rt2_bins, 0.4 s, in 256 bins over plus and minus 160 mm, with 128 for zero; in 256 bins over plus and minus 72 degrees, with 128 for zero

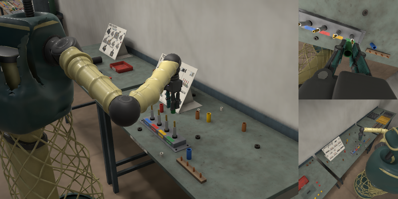R 375 -603 219, 0 1 -100, -40 -92 -1, 22. Base. Camera -858 -1429 957, 71 56 -43, 60 -80 -5

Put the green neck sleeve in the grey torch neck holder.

0 122 117 105 128 128 128 224 128 128 128
